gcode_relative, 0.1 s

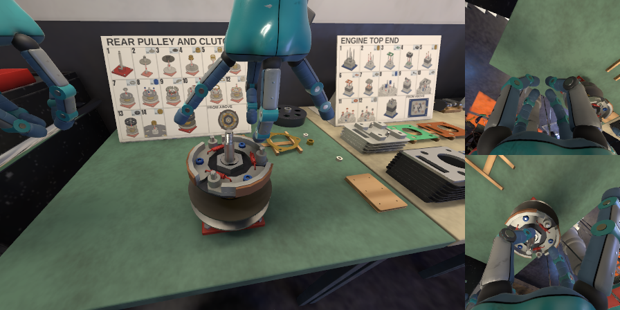R 343 -75 175, 0 1 -100, -100 8 0, 33, tips 0 -24 123, 96 0 109, 0 23 123, -96 0 109. L 371 181 188, -1 -1 -100, 99 -13 0, 18, tips 0 15 123, 15 0 123, 0 -16 124, -15 0 123. Base. Head -9 38. Camera 162 -14 271, 78 -13 -62, -16 -99 0

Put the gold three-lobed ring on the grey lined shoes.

T1 G91 G1 X9.2 Y-7.7 Z4.2 A0.0 B0.0 C0.7 S45.5
T2 G91 G1 X0.0 Y0.0 Z0.0 A0.0 B0.0 C0.0 S17.9
